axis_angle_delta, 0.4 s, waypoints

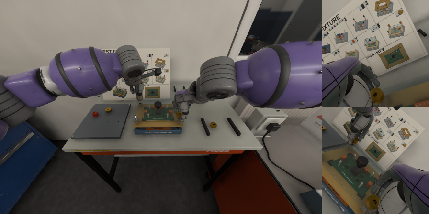R 505 -77 111, 0 0 -100, 97 26 0, 34, tips 17 23 125, 24 71 125, 6 72 125, -10 40 66. L 619 99 112, 0 0 -100, -97 -26 0, 35, tips 12 -22 124, 24 -72 125, 7 -72 125, -10 -40 66. Base. Head 0 40. Camera 199 -2 408, 76 0 -65, 0 -100 0

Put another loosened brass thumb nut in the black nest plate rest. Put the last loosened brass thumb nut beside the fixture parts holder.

right position: 0.6 -0.3 0.0; rotation: -0.65 0.72 0.27 0.3; gripper: 3.5; thumb: -0.2 -0.2 0.0; index: 0.0 0.0 0.0; middle: 0.0 0.0 0.0; ring: 0.0 0.0 0.0
left position: 0.7 -0.3 -0.1; rotation: -0.28 0.96 0.06 0.3; gripper: 3.6; thumb: 0.2 0.1 0.0; index: 0.0 0.1 0.0; ring: 0.0 0.0 0.0
base: 0.0 0.0 0.0
